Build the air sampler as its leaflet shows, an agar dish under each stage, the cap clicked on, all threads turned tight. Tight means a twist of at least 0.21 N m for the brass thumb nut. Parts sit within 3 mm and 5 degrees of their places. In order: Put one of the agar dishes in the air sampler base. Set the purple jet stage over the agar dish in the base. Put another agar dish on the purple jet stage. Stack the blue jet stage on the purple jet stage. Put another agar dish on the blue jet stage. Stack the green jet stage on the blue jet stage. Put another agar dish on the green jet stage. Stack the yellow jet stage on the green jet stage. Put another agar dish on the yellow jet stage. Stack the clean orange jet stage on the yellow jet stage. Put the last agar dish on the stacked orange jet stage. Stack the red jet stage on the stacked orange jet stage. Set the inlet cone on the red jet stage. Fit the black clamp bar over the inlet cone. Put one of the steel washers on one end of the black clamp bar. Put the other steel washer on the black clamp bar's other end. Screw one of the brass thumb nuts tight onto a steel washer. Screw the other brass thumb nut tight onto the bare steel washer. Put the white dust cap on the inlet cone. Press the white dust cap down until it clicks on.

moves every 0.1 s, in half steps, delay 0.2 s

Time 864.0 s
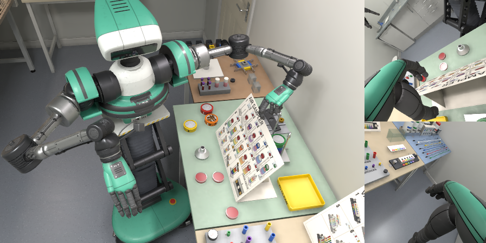C546 R464696362499600501550501413096t515488623i521606624m504606625r487607622l472604602e378689392 L595717470507599488592499540066t515494624i524413625m506413625r490460566l479461559e568683547

L399522458
L401530460500502502500
L403534459500502502500
L406540461498502502500
L410548462498502502500
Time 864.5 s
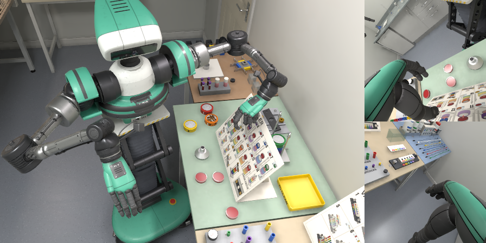C546 R464696362499600501550501413096t515488623i521606624m504606625r487607622l472604602e378689392 L569722459507599488592498538066t515494624i524413625m506413625r490460566l479461559e567682549

L414558464498502502500
L419564467
L427572470498502500500e512532470
L434580473e511530462
L444588476498502500500
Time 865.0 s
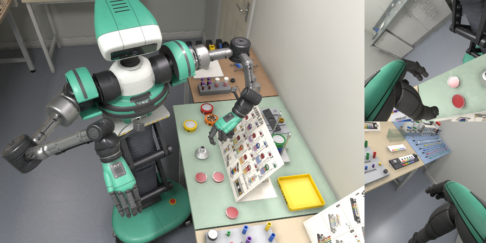C546 R464696362499600501550501413096t515488623i521606624m504606625r487607622l472604602e378689392 L545736449505599488593499536066t515494624i524413625m506413625r490460566l479461559e569688543

L453592481
L464598485
L472600490
L481596495498502500500
L488586498
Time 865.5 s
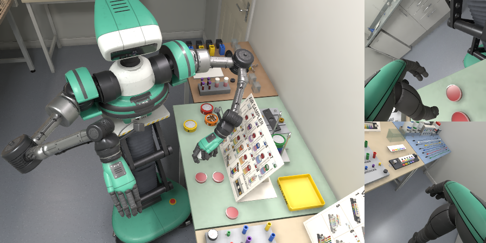C546 R464696361499600501550501413096t515488623i521606624m504606625r487607622l472604602e378689392 L531760442505599487594499535066t515494624i524413625m506413625r490460566l479461559e572698533

L494568499
L498548498500500500500
L500524500
hold
hold
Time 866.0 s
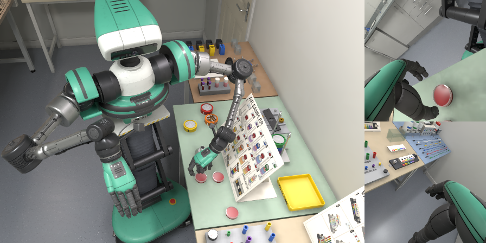C546 R464696361499600501550501413096t515488623i521606624m504606625r487607622l472604602e378689392 L528781441505599487594500534066t515494624i524413625m506413625r490460566l479461559e570707529

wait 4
L500498500
hold
hold
hold
L504528499
L508554499
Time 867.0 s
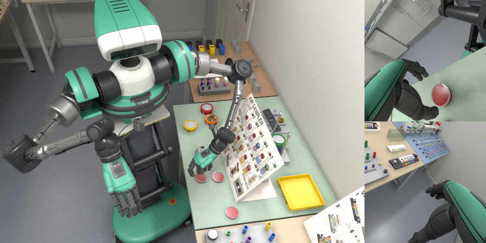C546 R464696362499600501550501413096t515488623i521606624m504606625r487607622l472604602e378689392 L528782441505599487594500534066t515494624i524413625m506413625r490460566l479461559e570708529

L506550499
L500530500
L500518500
L500514502
L500508502
